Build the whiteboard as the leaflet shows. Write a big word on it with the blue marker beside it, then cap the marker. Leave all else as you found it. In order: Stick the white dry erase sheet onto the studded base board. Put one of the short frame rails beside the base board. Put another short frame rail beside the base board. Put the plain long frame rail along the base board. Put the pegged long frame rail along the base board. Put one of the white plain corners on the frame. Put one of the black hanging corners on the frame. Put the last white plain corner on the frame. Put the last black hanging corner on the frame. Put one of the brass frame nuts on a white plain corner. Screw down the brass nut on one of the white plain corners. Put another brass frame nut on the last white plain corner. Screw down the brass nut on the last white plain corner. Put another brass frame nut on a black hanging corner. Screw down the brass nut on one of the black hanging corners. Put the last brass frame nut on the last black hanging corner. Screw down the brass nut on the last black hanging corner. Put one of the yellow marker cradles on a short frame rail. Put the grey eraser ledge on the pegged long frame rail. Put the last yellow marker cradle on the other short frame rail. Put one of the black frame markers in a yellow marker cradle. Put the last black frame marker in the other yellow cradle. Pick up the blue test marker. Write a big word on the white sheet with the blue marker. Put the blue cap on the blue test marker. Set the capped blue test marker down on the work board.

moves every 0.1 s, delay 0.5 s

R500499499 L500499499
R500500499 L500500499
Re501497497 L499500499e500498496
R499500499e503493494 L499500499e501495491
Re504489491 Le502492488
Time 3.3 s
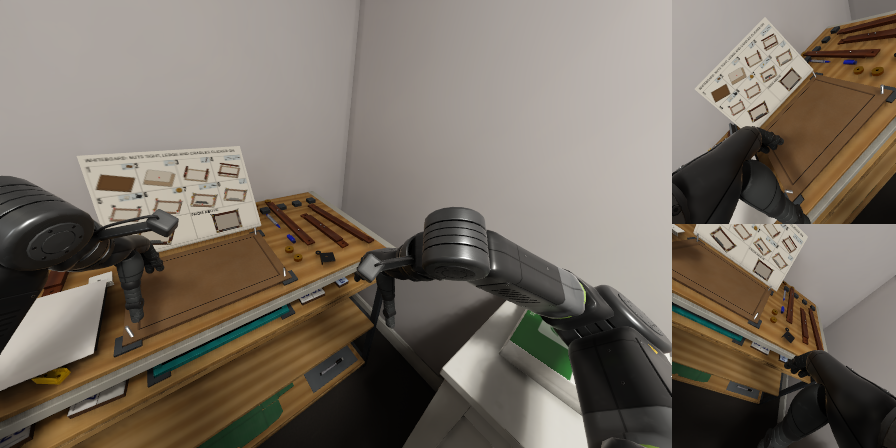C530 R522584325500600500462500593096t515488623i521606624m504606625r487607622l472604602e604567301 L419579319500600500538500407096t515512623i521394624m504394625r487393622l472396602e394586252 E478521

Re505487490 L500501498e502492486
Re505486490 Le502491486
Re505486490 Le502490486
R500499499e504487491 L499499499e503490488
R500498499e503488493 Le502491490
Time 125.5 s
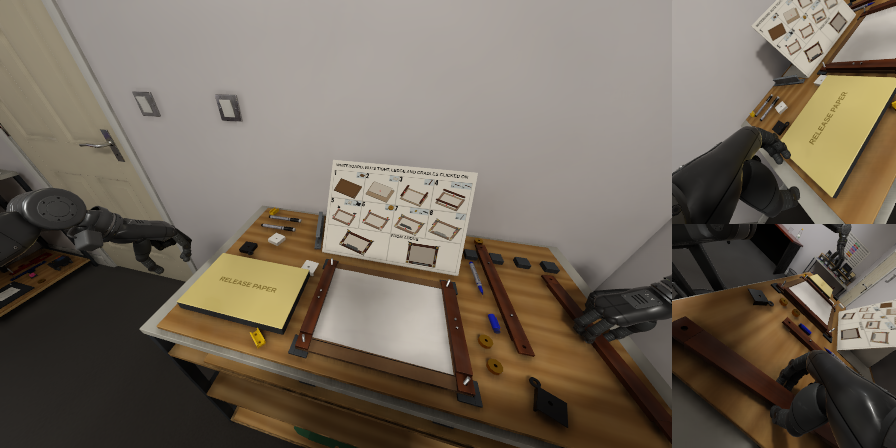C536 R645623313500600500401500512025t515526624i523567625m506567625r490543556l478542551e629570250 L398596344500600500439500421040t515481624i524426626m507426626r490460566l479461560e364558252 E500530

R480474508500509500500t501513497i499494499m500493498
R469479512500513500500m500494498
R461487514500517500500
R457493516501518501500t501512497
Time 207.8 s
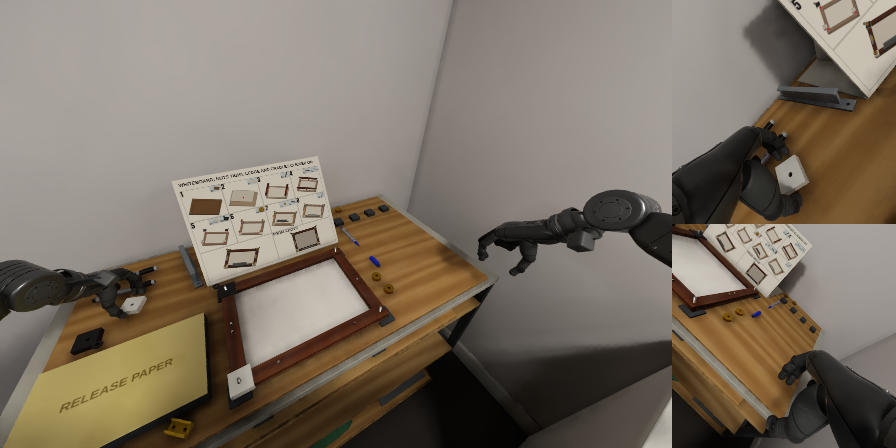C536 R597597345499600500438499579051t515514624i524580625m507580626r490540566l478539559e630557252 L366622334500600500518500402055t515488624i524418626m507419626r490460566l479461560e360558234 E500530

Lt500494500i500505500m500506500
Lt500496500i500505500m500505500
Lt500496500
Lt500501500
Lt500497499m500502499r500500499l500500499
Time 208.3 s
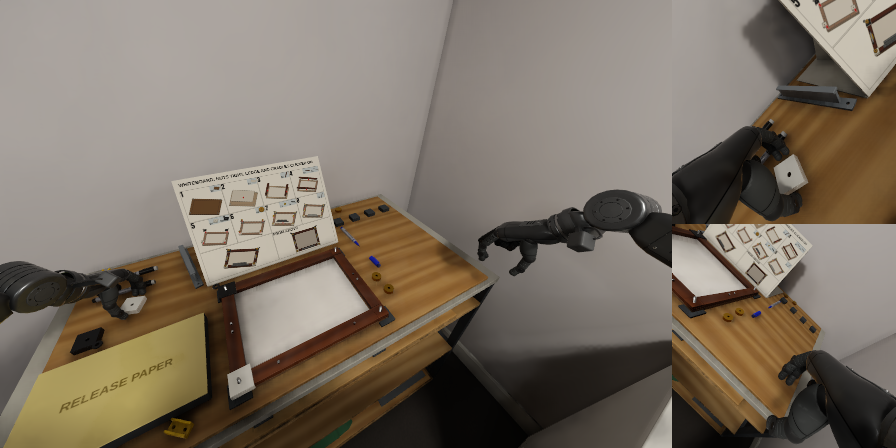C536 R597597345499600500438499579051t515514624i524580625m507580626r490540566l478539559e630557252 L366623335500600500518500402053t515488624i524419626m507420626r490460566l479461560e360558234 E500530

Lr500500497l500500498
Lt501495499i500502499m500502499
Lr500500497l500500498
Lr500499498l500499498
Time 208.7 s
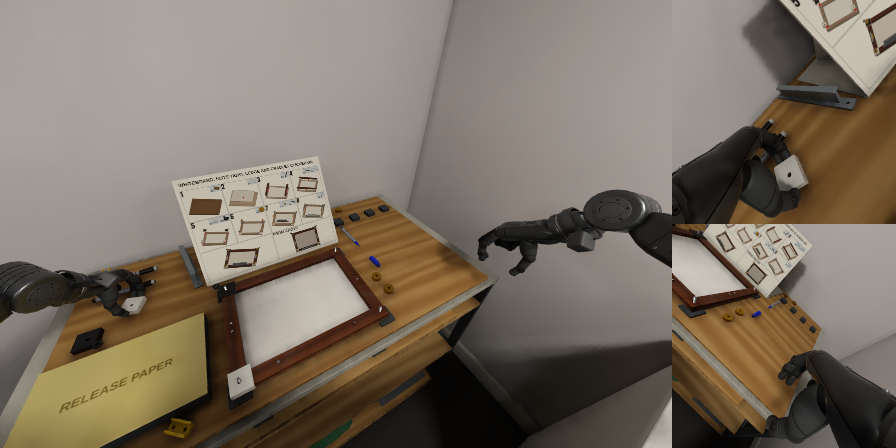C536 R597597345499600500438499579051t515514624i524580625m507580626r490540566l478539559e630557252 L366623334500600500518500402041t515482624i524427626m507426626r490460566l479461560e360558234 E500530

Lt500496500
hold
hold
L500495500
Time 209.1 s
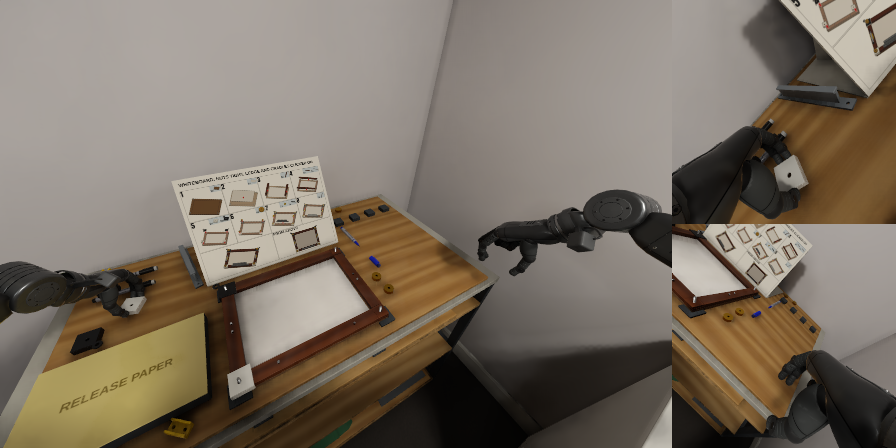C536 R597597345499600500438499579051t515514624i524580625m507580626r490540566l478539559e630557252 L366623334500600500518500402040t515482624i524427625m507427625r490460563l479461557e360558234 E500530

L500490499
L501482499
L504476499
L513473499
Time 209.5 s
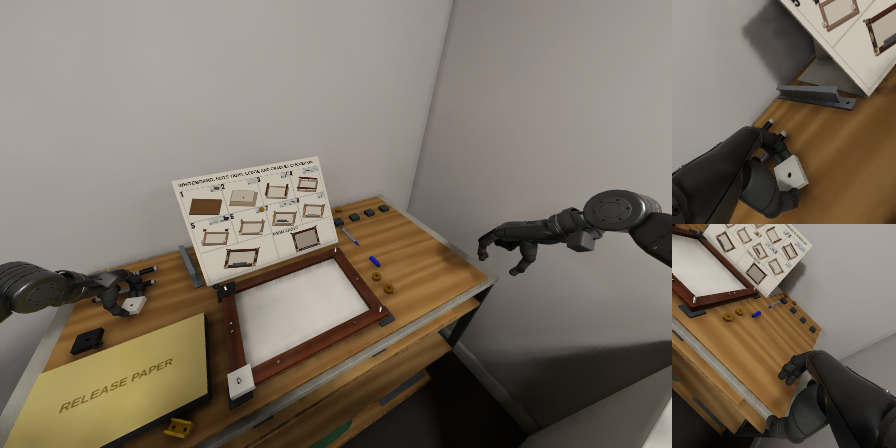C536 R597597345499600500438499579051t515514624i524580625m507580626r490540566l478539559e630557252 L366623334500600500518500402040t515482624i524427625m507427625r490459562l479460556e360558234 E500530

L524475499500499500500
L537480499500498500500
L548485499500497500500
L555493498500497500500
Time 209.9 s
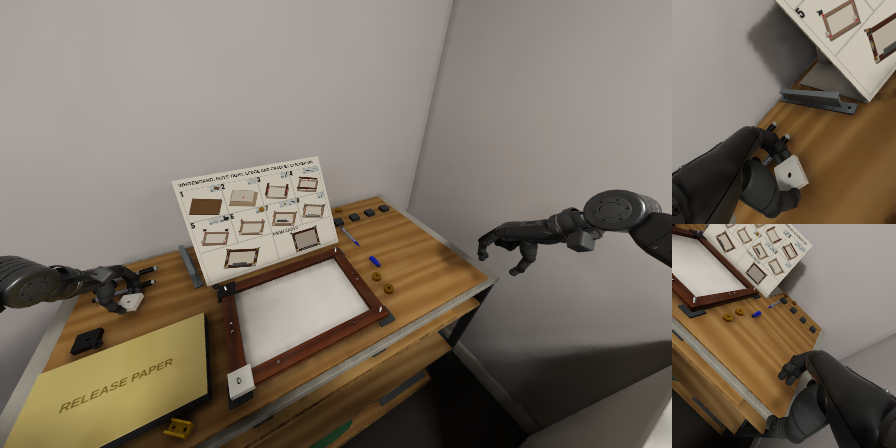C536 R597597345500600500438500579051t515514624i524580625m507580626r490540566l478539559e630557252 L366617334500600500519500402040t515482624i524427625m507427625r490459562l479460556e360557233 E500530

L556497497500497500500
L556499497500497500500e505504525
L557499498500497500500e508504532
L557499498500497500500
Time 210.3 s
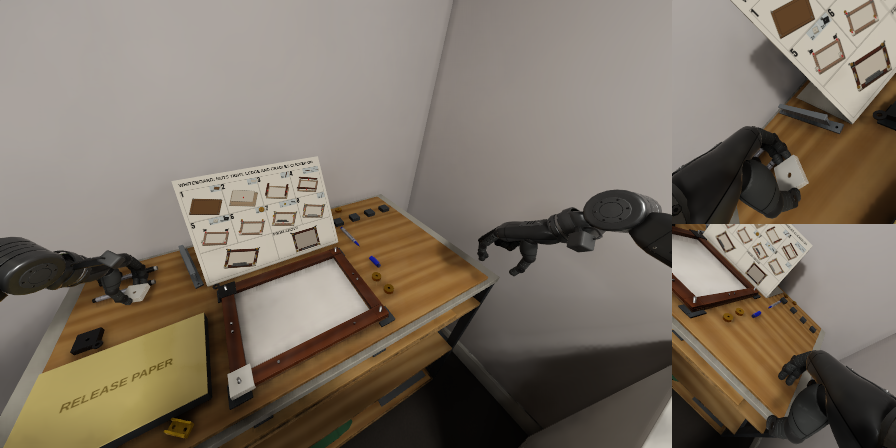C536 R597597345500600500438499579051t515514624i524580625m507580626r490540566l478539559e630557252 L380609334500600500521500402040t515482624i524427625m507427625r490459562l479460556e360557235 E500530

L557500497499497500500
L558499497499497500500
L557499498500497500500
L557499497500497499500e527507546
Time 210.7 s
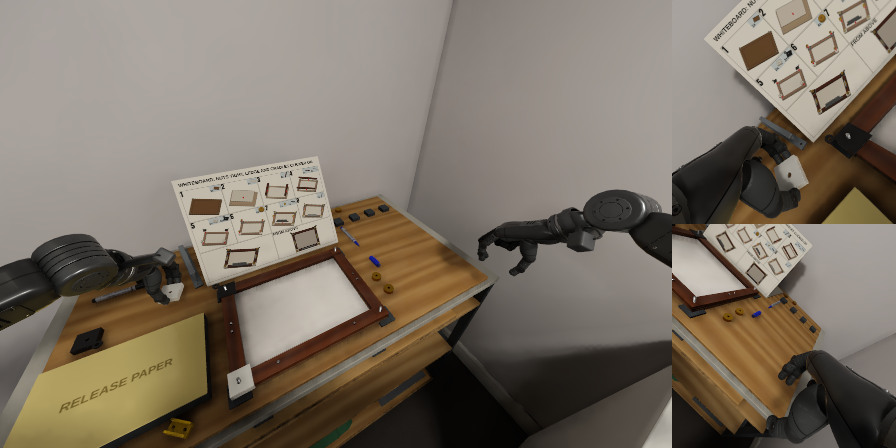C536 R597597345500600500438500579051t515514624i524580625m507580626r490540566l478539559e630557252 L404608333500600501526501403040t515482624i524427625m507427625r490459562l479460556e362559245 E500530

L556500497500497499500e533505547
L556499497500497500500
L557499497500497500500
L556499497500497500500
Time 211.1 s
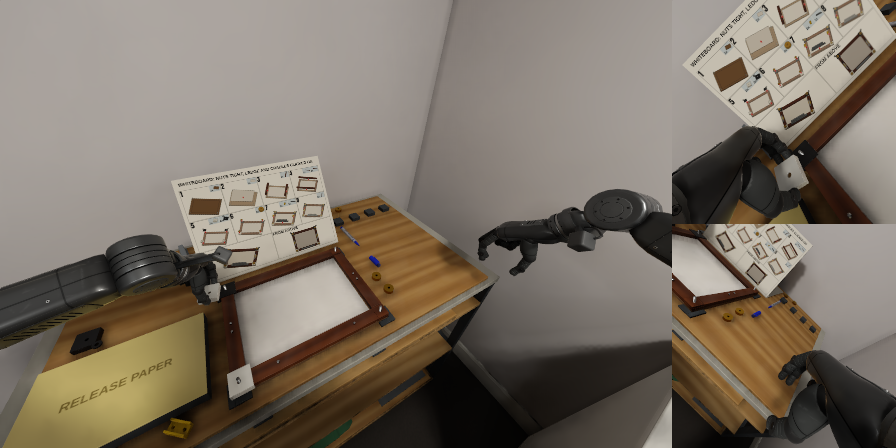C536 R597597345500600500438500579051t515514624i524580625m507580626r490540566l478539559e630557252 L424608332499600500529500404040t515482624i524427625m507427625r490459562l479460556e367562258 E500530

L556499497500497500500e550505539
L556499497500497500500e552496536
L556499497500497500500e553482533
L556499497499497500500e556472529
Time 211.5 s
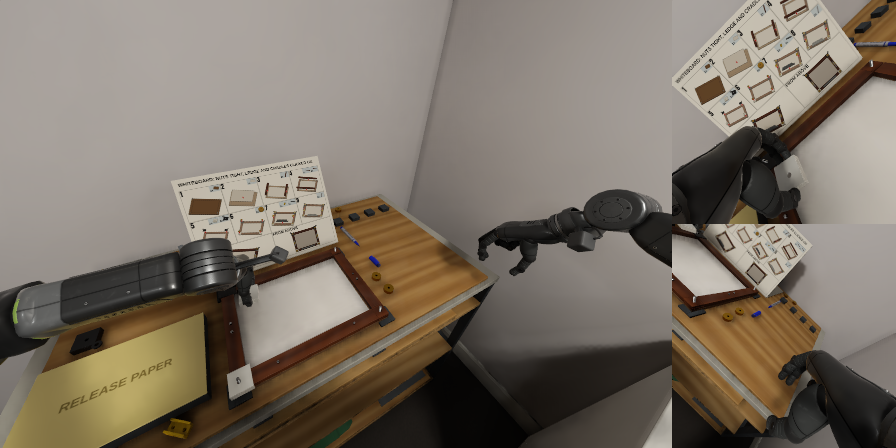C536 R597597345499600500438500579051t515514624i524580625m507580626r490540566l478539559e630557252 L451608331500600500534500406040t515482624i524427625m507427625r490459562l479460556e385566282 E500530

L556498497500497499500e558467523
L556498497500497499500e560466517
L555499497500497499500e561474512
Re500498500 L554500497500497500500e560489507
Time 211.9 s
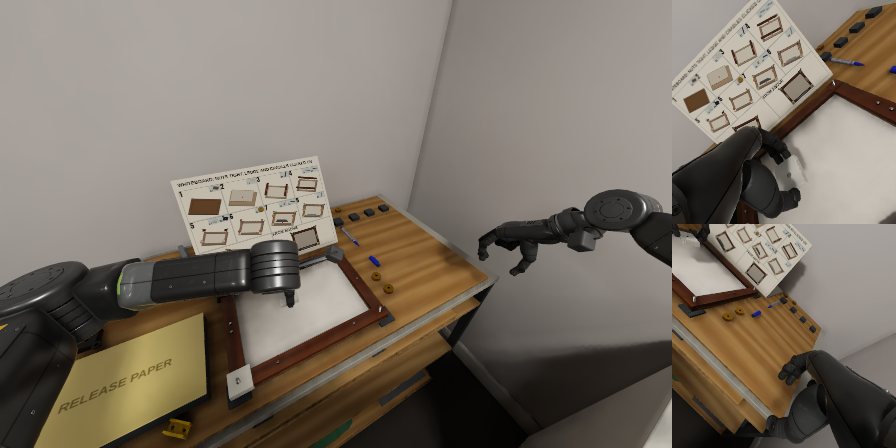C536 R597597344499600500438500579051t515514624i524580625m507580626r490540566l478539559e630556252 L475608330500600500539500408040t515482624i524427625m507427625r490459562l479460556e406564297 E500530

R499498499 L553502497500497500500
L549505497500497499500
L541510497501498499500
L528511498501499499500
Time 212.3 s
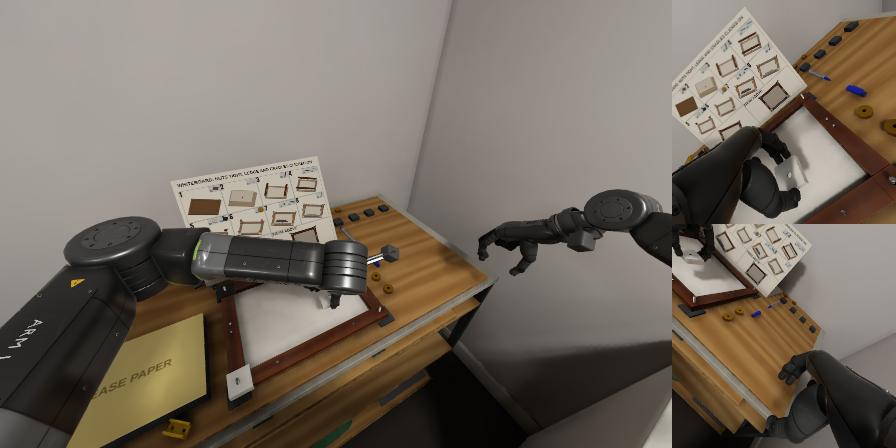C536 R596597344499600500438499579051t515514624i524580625m507580626r490540566l478539559e629556252 L498608330500600500543500410040t515482624i524427625m507427625r490459562l479460556e430551305 E500530

L515510499
L505507499
L501504499
hold
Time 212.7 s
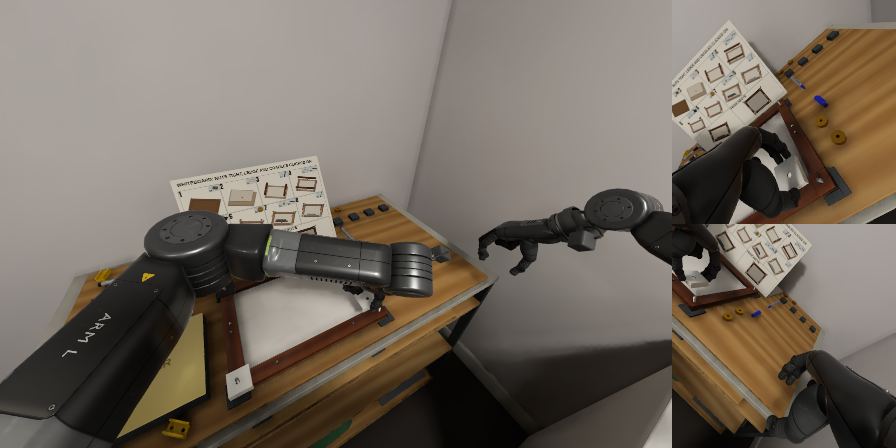C536 R596597344499600500438500579051t515514624i524580625m507580626r490540566l478539559e629556252 L517610329500600499546499411040t515482624i524427625m507427625r490459562l479460556e447552305 E500530

hold
L499499499500499500500
hold
hold
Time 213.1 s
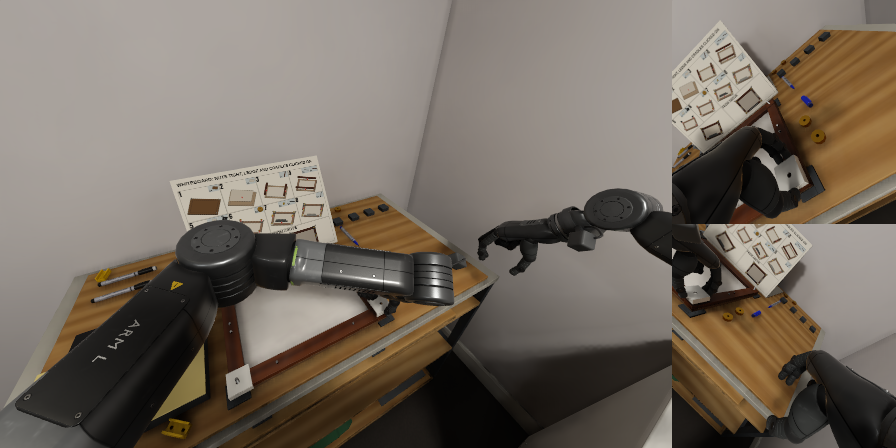C536 R596597344499600500438499579051t515514624i524580625m507580626r490540566l478539559e629556252 L523614329500600500547500412040t515482624i524427625m507427625r490459562l479460556e456556304 E500530

hold
L498500499499501500500
L498501499
L498502499498501501500
L498503499
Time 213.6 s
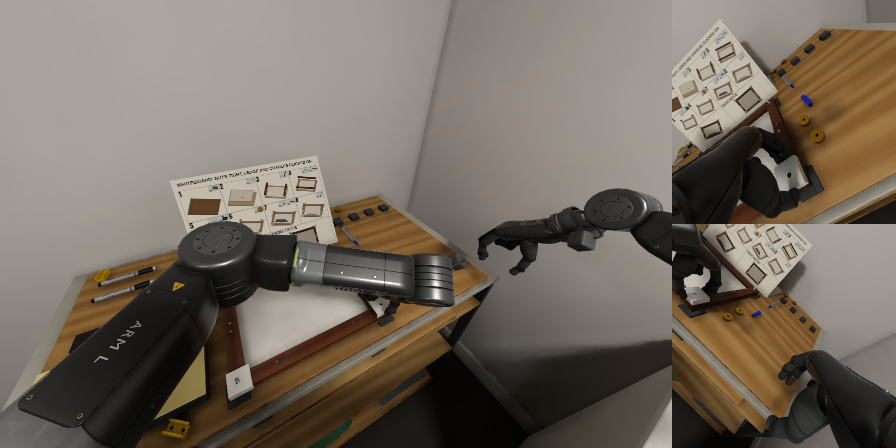C536 R596597344499600500438499579051t515514624i524580625m507580626r490540566l478539559e629556252 L523614329500600500548500412040t515482624i524427625m507427625r490459562l479460556e456556304 E500530

L499503499
L499502499
hold
hold
hold
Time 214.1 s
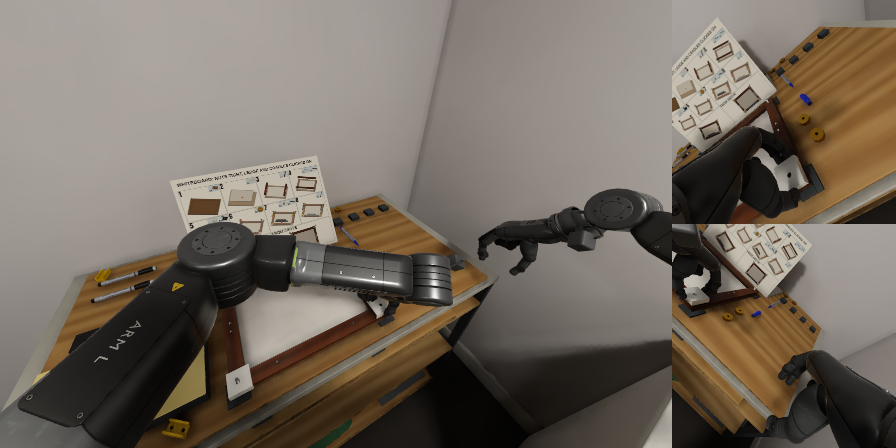C536 R596597344499600500438499579051t515514624i524580625m507580626r490540566l478539559e629556252 L523615329499600497547498412040t515482624i524427625m507427625r490459562l479460556e456557304 E500530

hold
hold
L498499499
hold
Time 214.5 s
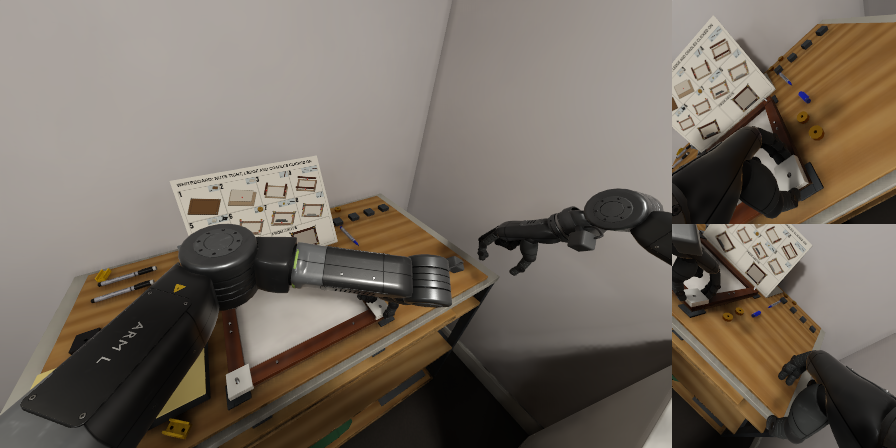C536 R596597344499600500438499579051t515514624i524580625m507580626r490540566l478539559e629556252 L523616328499600497546498411040t515482624i524427625m507427625r490459562l479460556e456557304 E500530

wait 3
L499500499501499499500
L500501499
L500502499
L500502499
L499502499
hold
hold
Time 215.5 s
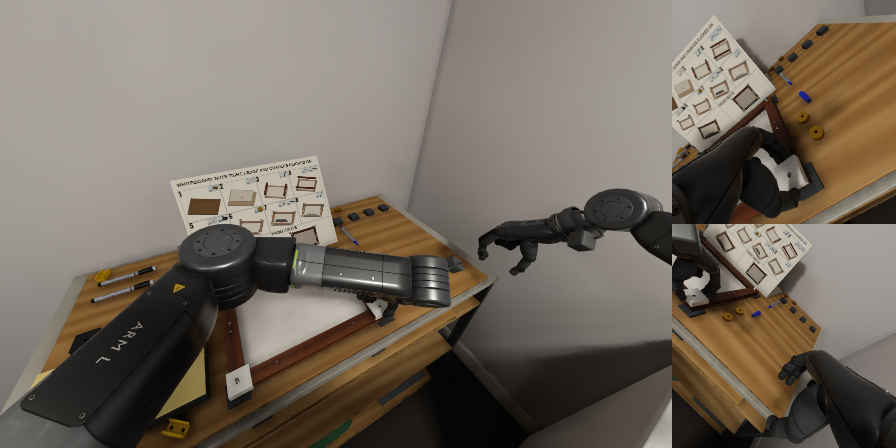C536 R596597344499600500438499579051t515514624i524580625m507580626r490540566l478539559e629556252 L522616328500600498547498412040t515482624i524427625m507427625r490459562l479460556e456558304 E500530

hold
Lt500498500i500501500m500501500
Lt500499500i500501500m500501500
Lt500501500i500499500m500499500
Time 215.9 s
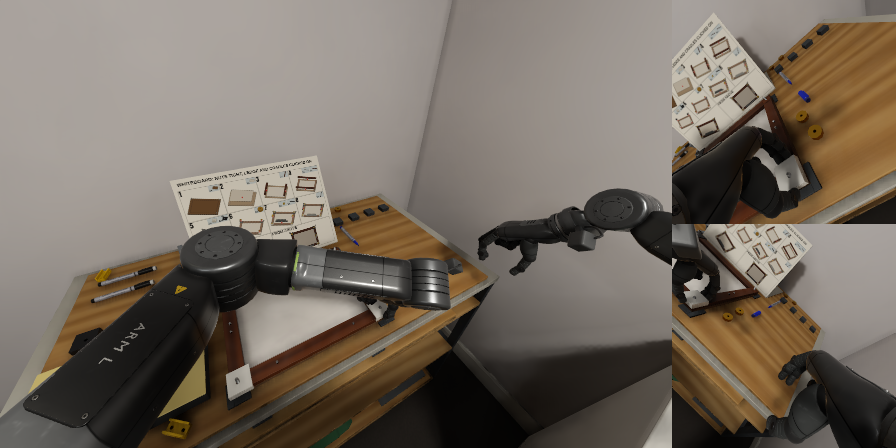C536 R596597344499600500438499579051t515514624i524580625m507580626r490540566l478539559e629556252 L523618328500600498547498412040t515482624i524427625m507427625r490459562l479460556e456559304 E500530

Lt500502500i500498500m500498500
Lt500503500i500497500m500497500
Lt500503500i500497500m500497500
Li500497500m500496500
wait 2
Li500499500
L499496499
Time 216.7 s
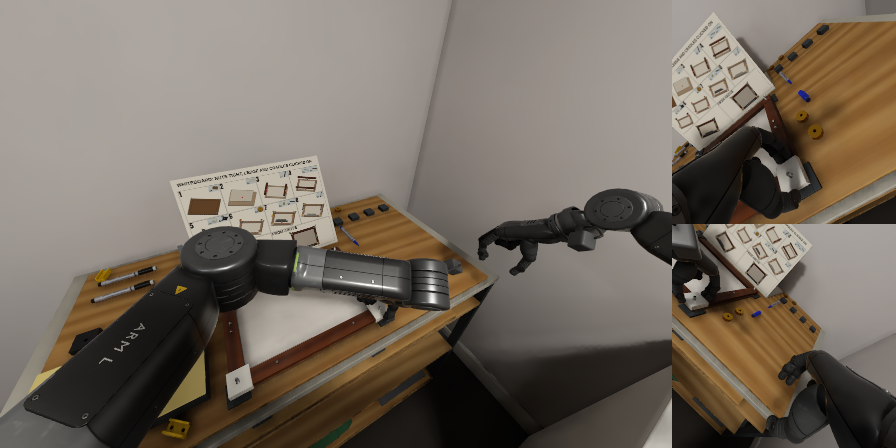C536 R596597344499600500438499579051t515514624i524580625m507580626r490540566l478539559e629556252 L523618329500600498547498412044t515484624i524425625m507425625r490459562l479460556e456558304 E500530

L499492499
L494485498500502500500i500499500m500499500r500500501l500500501
L485479497500504500500r500500502l500500502
L472478497500507500500t500502500i500497500m500497500r500501503l500501503
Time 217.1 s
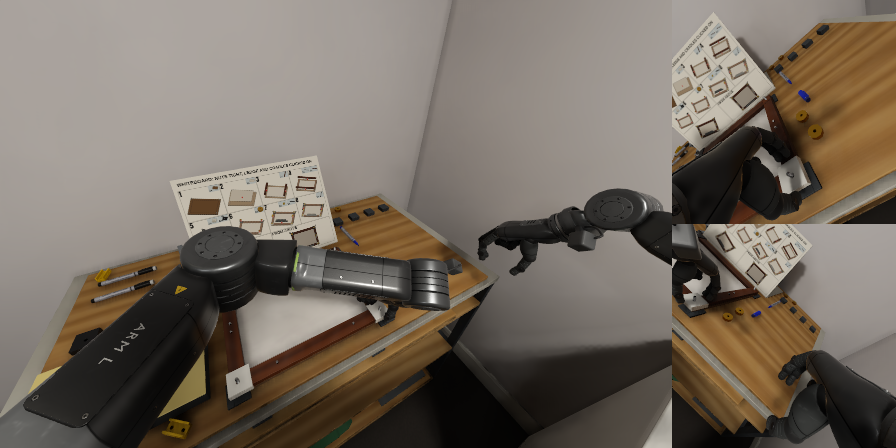C536 R596597344499600500438499579051t515514624i524580625m507580626r490540566l478539559e629556252 L523618329500600498547498412049t515486624i524422625m507421625r490459562l479460556e456558304 E500530

L459482496500511500500r500500502
L449489494500514499500i500497500r500500502
L445494493499515499500e434492495
L443498493499515500500e434493489
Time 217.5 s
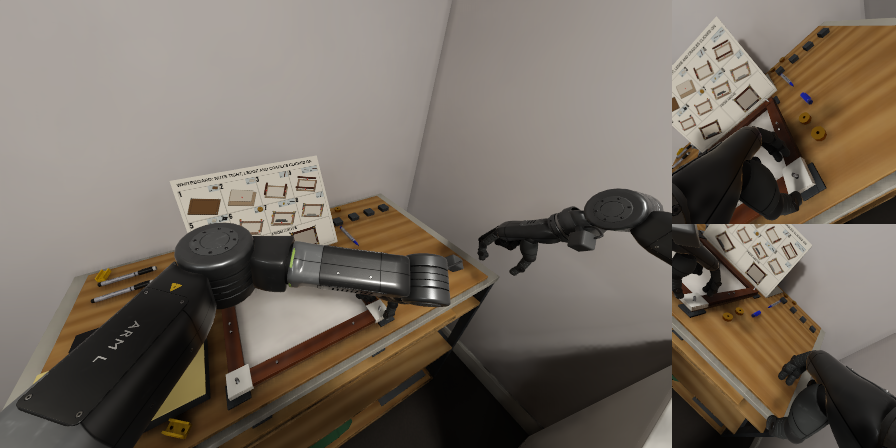C536 R596597344499600500438499579051t515514624i524580625m507580626r490540566l478539559e629556252 L520613328500600498545498411050t515487624i524422625m507421625r490459563l478460557e452556305 E500530

L443498494499515501500e432495482
L443499494499515500500e432497475
L444499493499515500500e435498469
L443500493500515500500e433500461
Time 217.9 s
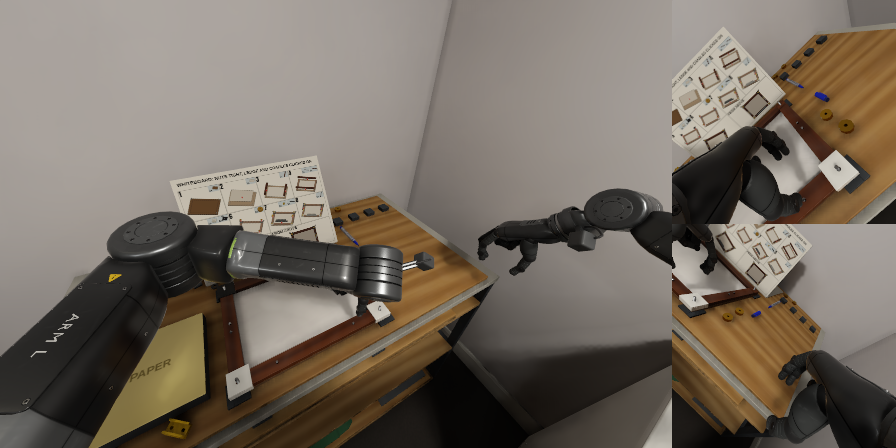C536 R596597344499600500438499579051t515514624i524580625m507580626r490540566l478539559e629556252 L501608326500600498528498404055t515488624i524418625m507418625r490459565l478461559e429552304 E500530

L444499493500515500500e438501454
L443499493499515500500e442501447
L443499493499515500500e448502442
L442499494500515500500e454503437
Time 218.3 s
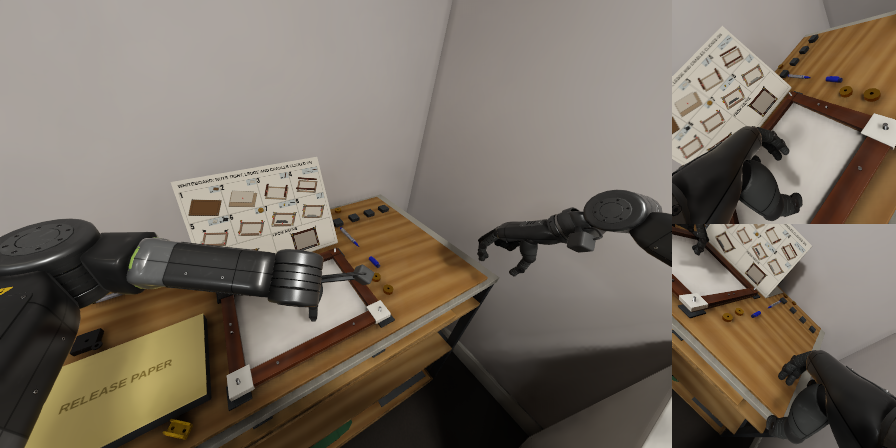C536 R596597345499600500439499579051t515514624i524580625m507580626r490540566l478539559e630556252 L481608324500600497509497400055t515488624i524418625m507418625r490459566l478461559e408551298 E500530

L443499494500515500500e462503436
L443499493500516500500
L443499494500516500500
L443499494499515500500
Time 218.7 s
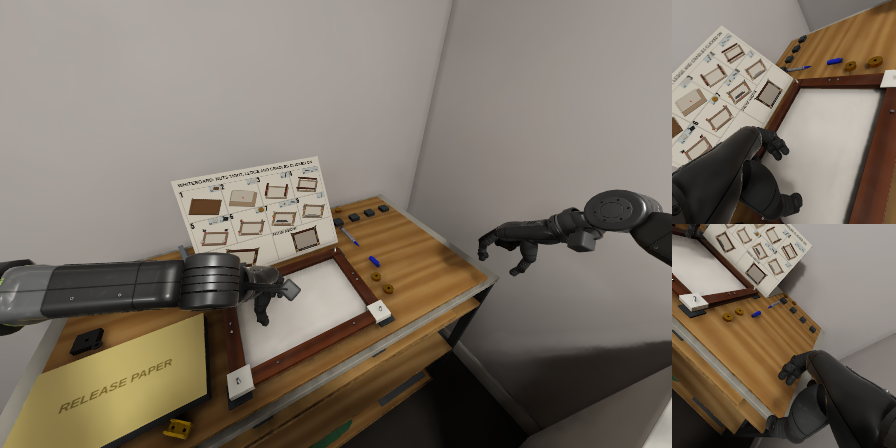C536 R597597344499600500438499579051t515514624i524580625m507580626r490540566l478539559e630556252 L455608321499600497484497401055t515488624i524418625m507418625r490459566l478461559e376551273 E500530

L443500494499515500500
L443500494500516500500
L443499494500516501500
L444499494500516501500
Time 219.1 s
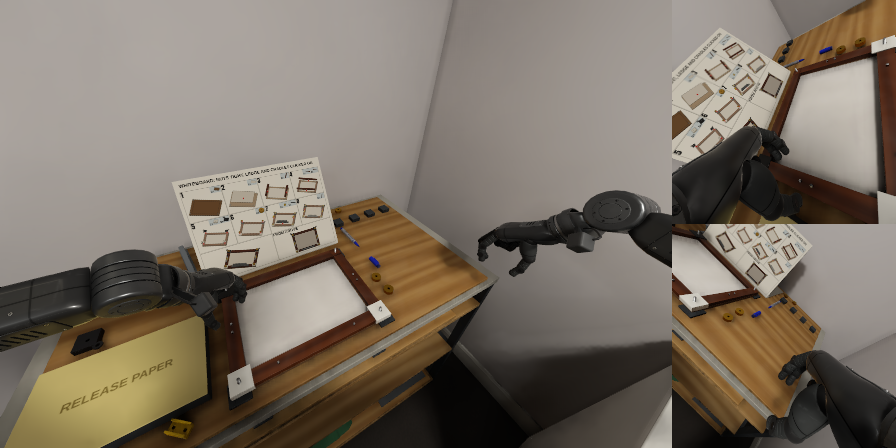C536 R597597345499600500438499579051t515514624i524580625m507580626r490540566l478539559e630556252 L432608319498600497463497407055t515488624i524418625m507418625r490459566l478461559e363553248 E500530

L444499494500516501500
L444499494500516500500
L445500494499516500500
L444500494499516501500
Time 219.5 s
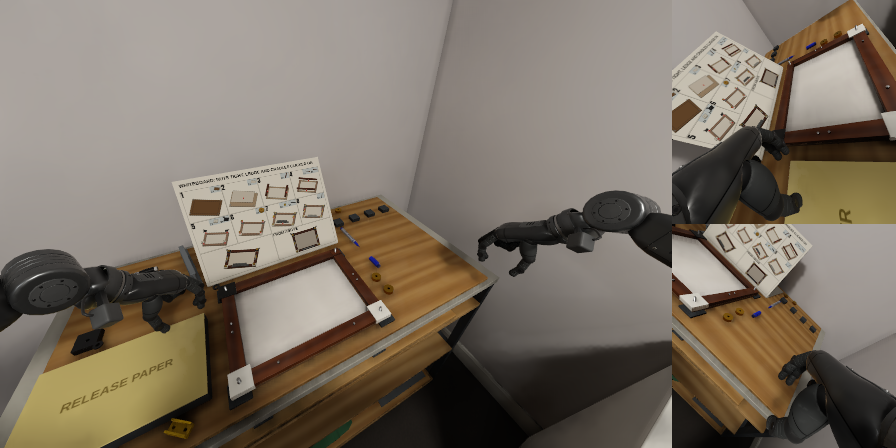C536 R597597345499600500438499579051t515514624i524580625m507580626r490540566l478539559e630556252 L411608317498600497446496416055t515488624i524418625m507418625r490459566l478461559e360555233 E500530

L445501494500515501500
L448504494500514501500
L452509495500514501500
L463513496500511501500
